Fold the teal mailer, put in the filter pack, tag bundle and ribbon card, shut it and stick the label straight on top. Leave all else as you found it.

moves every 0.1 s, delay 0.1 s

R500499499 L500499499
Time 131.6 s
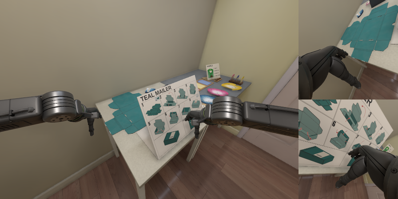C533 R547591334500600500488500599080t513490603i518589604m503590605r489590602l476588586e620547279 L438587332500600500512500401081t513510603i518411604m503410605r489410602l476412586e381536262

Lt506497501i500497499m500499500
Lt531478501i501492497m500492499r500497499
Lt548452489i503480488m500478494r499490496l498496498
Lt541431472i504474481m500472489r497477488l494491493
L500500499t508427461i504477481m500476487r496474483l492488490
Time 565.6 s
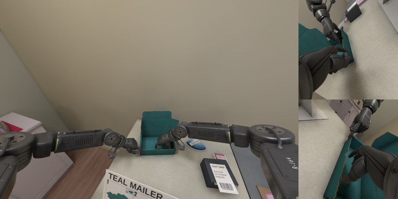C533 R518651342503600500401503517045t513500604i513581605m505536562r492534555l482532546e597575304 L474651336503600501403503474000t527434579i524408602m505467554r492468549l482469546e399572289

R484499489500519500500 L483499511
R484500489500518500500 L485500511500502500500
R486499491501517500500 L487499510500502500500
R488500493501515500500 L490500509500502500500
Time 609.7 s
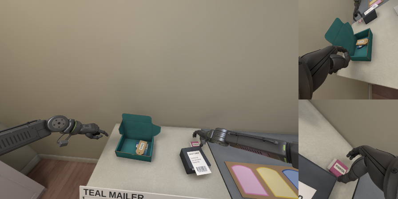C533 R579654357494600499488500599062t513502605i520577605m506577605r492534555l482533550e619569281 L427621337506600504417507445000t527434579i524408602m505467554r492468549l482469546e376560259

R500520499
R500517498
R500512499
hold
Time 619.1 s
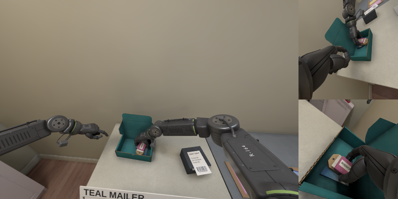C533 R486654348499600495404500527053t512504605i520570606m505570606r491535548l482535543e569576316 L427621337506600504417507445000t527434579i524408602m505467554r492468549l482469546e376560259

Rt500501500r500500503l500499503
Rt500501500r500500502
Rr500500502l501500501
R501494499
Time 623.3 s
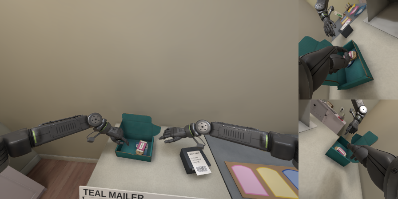C533 R530632341476597505405476521000t543577574i524606595m504562602r489567600l470574588e614570288 L455633339503600500400504496000t527434579i524408602m505467554r492468549l482469546e391567283

Ri500492504r501493473l506487469
Rt496498500l503500489
Rt499498501m500501495r500501495l501501496
Rt500498501l500501497 Lt500502502i499500500
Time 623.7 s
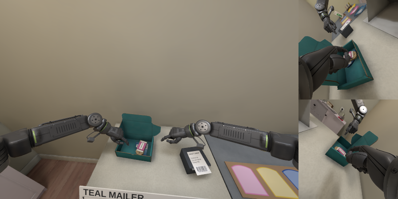C533 R530632341476597505405476521000t528567579i524593602m505533558r492530554l481531549e614570288 L455633339503600500400504496000t527434579i524408602m505467554r492468549l482469546e391567283

Rt500499500 Lt499513513i497500501m500499501
Rl500500499 Lt495540526i493502502m500498504r500500501l500499500
Lt490562523i492503502m500499504r500499504l500499502
Lt488557511i493503501m500498506l501499503
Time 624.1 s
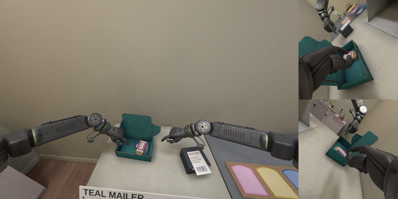C533 R530632341476597505405476521000t527566579i524592602m505534554r492532550l481532546e614570288 L455633339503600500400504496000t526449594i521408603m505466556r492468549l482469546e391567283

Lt489540499i495502501r500499504l501499503
Lt494520496m500498503r500498503
hold
Lr500499501
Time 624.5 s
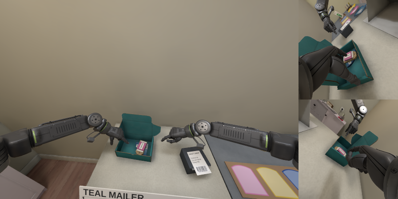C533 R530632341476597505405476521000t527566579i524592602m505534554r492532550l481532546e614570288 L455633339503600500400503496057t513507604i513411604m505464561r492467554l482467549e391567283

Lt501500500i503498500
Lt501495501i503502501
Lt501494501i503503501
Lt501493501i503504501
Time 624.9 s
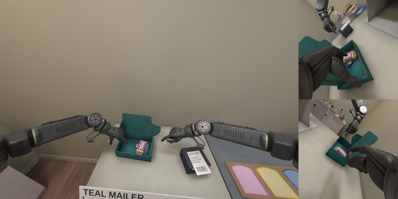C533 R530632341476597505405476521000t527566579i524592602m505534554r492532550l481532546e614570288 L455633339503600500400504496058t514509604i515412604m505463562r492466555l482467550e391567283

Lt501492501i503503501
Lt501491501i502505501
Lt501491500
Lt501493500
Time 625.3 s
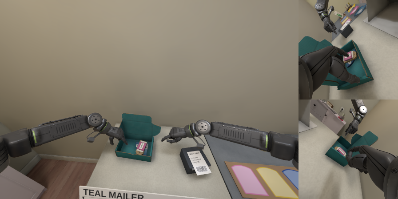C533 R530632341476597505405476521000t527566579i524592602m505534554r492532550l481532546e614570288 L455633339503600500400504496046t515499605i518418606m505463562r492466555l482467550e391567283

Lt501495500i500503501
Lt500496500i499503501
Li499502500
Li500498499
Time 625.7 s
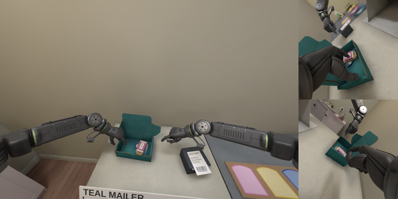C533 R530632341476597505405476521000t527566579i524592602m505534554r492532550l481532546e614570288 L455633339503600500400504496036t516491605i518422607m505463562r492466555l482467550e391567283

Lt500498499i500498499
Li500501500
R501500504 L506504499500504500500i500504501
R503501512 L516513500500510501500i500504500
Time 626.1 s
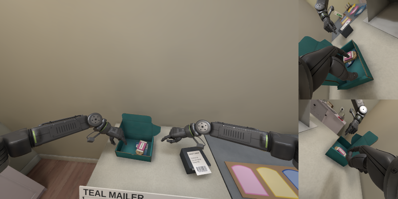C533 R530632341476597505405476521000t527566579i524592602m505534554r492532550l481532546e614570288 L455633339503600500400504496034t516489604i518422606m505463562r492466555l482467550e391567283

R505502519e492503510 L522524500500513501500i500501500
R506503524500500501500e491503511 L520532501500511501500i500501500
R507503525 L512536500500507501500i500502500
R507503524501501501500 L505537499i500501500
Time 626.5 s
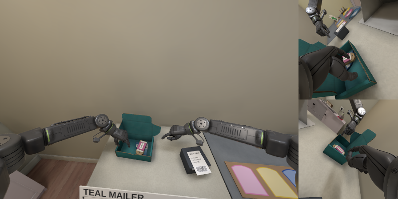C533 R531633346476597505405475521000t527566579i524592602m505534554r492532550l481532546e612571290 L461640340503600499400503508032t516488604i518425607m505463562r492466555l482467550e397572287

R506502524 L501539498i500501500
R505502524 L500539498i500501500e513522503
R504502525 L499537498e513520503
R503501526 L499531499
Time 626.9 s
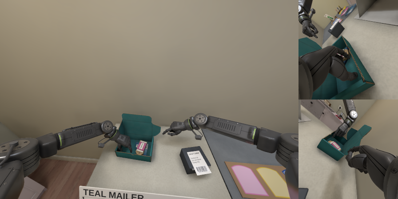C533 R533634356475597506406474522000t527566579i524592602m505534554r492532550l481532546e607574295 L462655340502600499401502511031t516488604i518427607m505463562r492466555l482467550e403581290

R497501521 L499522499
R488500513 L500511499
R480501505
R476501503
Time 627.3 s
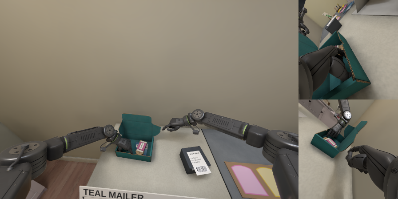C533 R533634363475597506406474522000t527566579i524592602m505534554r492532550l481532546e603575299 L462661340502600500401502510031t516489604i518428607m505463562r492466555l482467550e404583290

R479502495500502500500
R486501481500505500500
R489500468500510499500e516482490
R487498463499514496500
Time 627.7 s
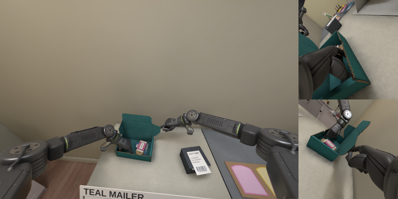C533 R526635362475597506406475524000t527566579i524592602m505534554r492532550l481532546e602575300 L462661341502600500401502510031t516489604i518427607m505463562r492466555l482467550e404583290

R482498467498516495500
R480496475497515495500i501501499e492454513
R480495481497514496500e490471512
R477494484497515496500i503503498e490489509 Le502504499
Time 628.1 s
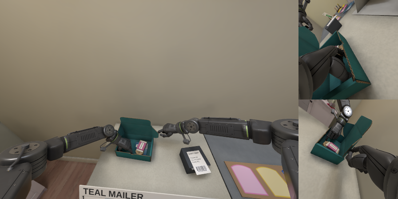C533 R521635351481598509411479540000t527566579i522589603m505534554r492532550l481532546e603562301 L462660341502600500401502510031t516490604i518428607m505463562r492466555l482467550e404583290

R473492487497518496500i504505498
R470492492498521497500i504506498
R470492498499523498500i505507498
R471495503500524499500
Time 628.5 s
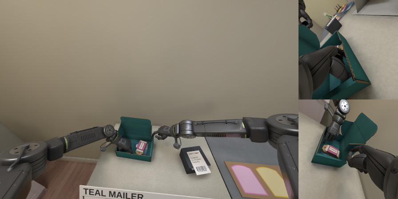C533 R514633346488599508420485558000t527566579i523589603m505534554r492532550l481532546e601563303 L462661341502600500401502510031t516489604i518428607m505463562r492466555l482467550e404584290

R473497507501524499500
R476498512501524500500i502504498
R479499517501524500500
R484499517501520500500i501504498
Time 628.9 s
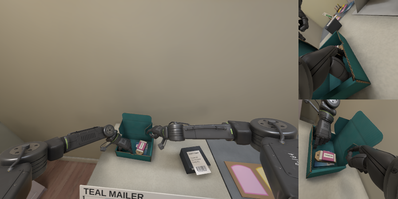C533 R505631347491599511438486577000t527566579i526592602m505534554r492532550l481532546e594571307 L462661341502600500401502510031t516489604i518428607m505463562r492466555l482467550e404584290

R490500512500513500500
Ri500504499
Ri499504499
Ri499503499
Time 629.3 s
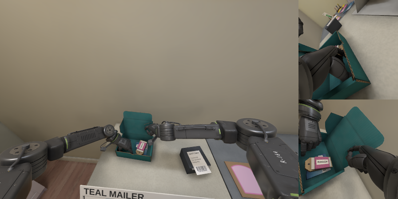C533 R501631352493599512453486587000t527566579i526593601m505534554r492532550l481532546e588574310 L462661341502600500401502510031t516489604i518427607m505463562r492466555l482467550e405584290

Ri498503499
R504500496500496500500i498502499
R510500489500489500500i498502499
R517501484500482500500i498500500e525487487
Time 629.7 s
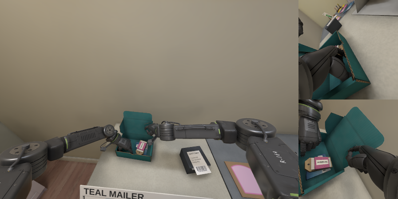C533 R501631352493599512453486587000t527566579i525595601m505534554r492532550l481532546e588574310 L462661341502600500401502510031t516489604i518427607m505463562r492466555l482467550e405584290

R521501483500478499500e527484485
R525501486500477499500i499499500
R527502489500476500500
R531502495500476501500i500499500
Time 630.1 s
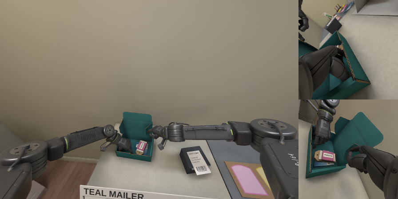C533 R509632346491599510432486572000t527566579i524594601m505534554r492532550l481532546e599568304 L462661341502600500401502510031t516489604i518427607m505463562r492466555l482467550e404584290

R534502502501476503500
R530501507502482504500i501499501
R519499507502490503500
R508499504
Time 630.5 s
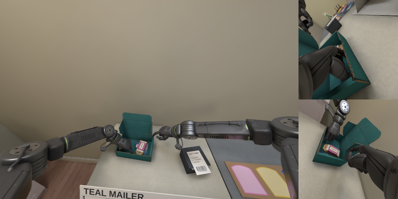C533 R518633346486599509417484553000t527566579i524593601m505534554r492532550l481532546e604561301 L462661341502600500401502510031t516489604i518427607m505463562r492466555l482467550e404584290

hold
hold
R499500500
R502494499502498503500
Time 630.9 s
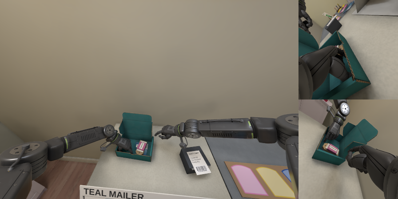C533 R520632347485598509416482551000t527566579i524593602m505534554r492532550l481532546e605559300 L462661341502600500401502510031t516489604i518427607m505463562r492466555l482467550e404584290

R506484498505496509500e508486491
R504474496508497513500
R497467496510502514500
R486464497510507512500
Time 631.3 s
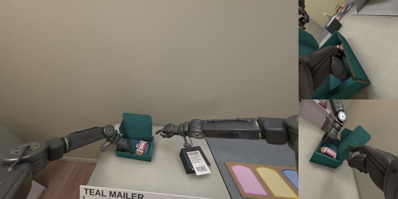C533 R521627347475596514416471547000t527566579i524593602m505534554r492532550l481532546e607557297 L462661341502600500401502510031t516489604i518427607m505463562r492466555l482467550e404584290

R479462499509512509500
R474461500509515508500
R471460501509517507500
R475466501508515507500
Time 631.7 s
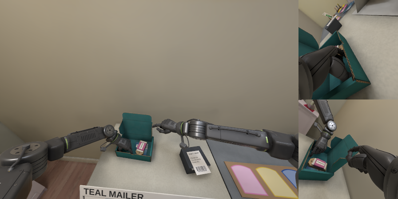C533 R514614346467590528427457553000t527566579i524593602m505534554r492532550l481532546e612569291 L462661341502600500401502510031t516489604i518428607m505463562r492466555l482467550e404584290

R484478501
hold
R498498500
hold
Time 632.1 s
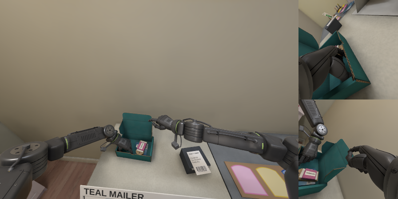C533 R509607347466587536435451558000t527566579i524593602m505534554r492532550l481532546e610575292 L462661341502600500401502510031t516489604i518427607m505463562r492466555l482467550e404584290

hold
hold
hold
R499500501
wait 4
Rt504502500i500505498m500499504r500500501
Rt512507497i499514492m500504530r500498513l500498505
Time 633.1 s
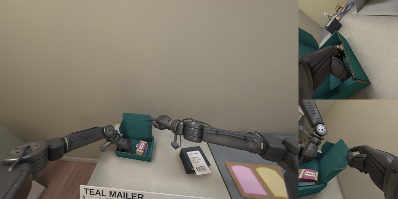C533 R509607347466587536435451558000t527566579i524593602m505534554r492532550l481532546e609575293 L462661341502600500401502510031t516489604i518427607m505463562r492466555l482467550e404584290

Rt517513492i498519488m499541551r498517544l498504527
Rt515517486i498519485m498584534r495563547l489535541
Rt511514485m499584504r494589517l488568522
Rt504509489m501554480r496571488l487565497
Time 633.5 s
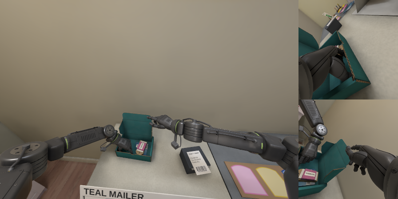C533 R509607347466587536435451558002t546578573i523612590m503573607r490549596l480537575e609575293 L462661341502600500401502510031t516489604i518427607m505463562r492466555l482467550e404584290

Rt498505494i500505495r498532481
Rt497502499m501507493
R497501502501500500500m500504496r500504496l499504496
R484503513506502499500m500502498r500502498
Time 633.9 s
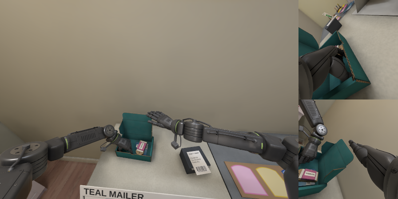C533 R509607347466587536435451558024t548587562i522621582m504627588r485620584l467601573e609575293 L462661341502600500401502510031t516489604i518427607m505463562r492466555l482467550e404584290

R468505526511505499500
R456506536515507499500t501500500e456531532
R454508538516507499500
R465512528513505499500
